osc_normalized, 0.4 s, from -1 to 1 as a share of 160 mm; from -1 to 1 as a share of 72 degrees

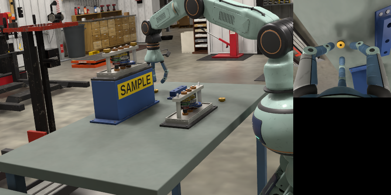R 451 -496 60, 0 1 -100, -27 96 1, 46, tips 0 -31 146, 27 15 146, -27 15 147. Base. Camera 262 1411 438, 12 -96 -23, -99 -11 -8

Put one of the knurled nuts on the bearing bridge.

[0.006, -0.008, -0.017, -0.001, 0.002, 0.008, 0.34, 0.000, 0.000, 0.000, 0.000, 0.000, 0.000, 0.000, 0.000, 0.000, 0.000, 0.000, 0.000]
